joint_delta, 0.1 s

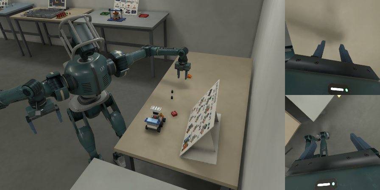R joints 140 69 -109 104 -66 112 -143, 369 -361 306, 0 0 -100, 0 -100 0, 110. L joints 111 114 -101 91 82 -98 96, 219 652 91, 0 0 -100, 88 47 0, 46. Torso joints 305. Base. Camera 1295 -411 996, -69 44 -58, 58 81 -7

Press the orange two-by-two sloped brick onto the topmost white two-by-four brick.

R499501499502499499500500 L507501493466493506560500 T501 B500500500
